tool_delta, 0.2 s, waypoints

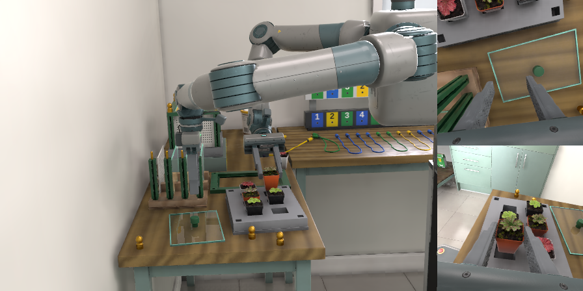R 132 490 1527, 5 44 -90, -100 -1 -6, 48. L -92 487 1432, -1 100 0, -1 0 -100, 60. Base. Camera 586, -1 25 97, 100 5 0

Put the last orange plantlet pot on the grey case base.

R499500500500500499499 L500500500 B500500500
